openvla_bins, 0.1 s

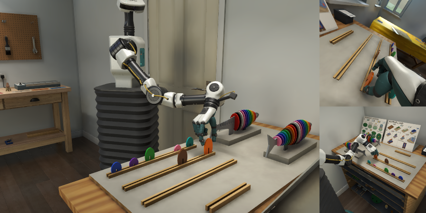R 198 139 1018, 13 99 3, -78 12 -61, 35, tips 15 13 124, 15 81 125, 6 44 75, -10 40 66, -21 39 59. Base. Camera 439, -1 -98 -22

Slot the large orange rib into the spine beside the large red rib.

128 131 129 128 128 128 75 128 130 128 128 126 128 128 128 128 128 128 128 128 128 128 128 128 128
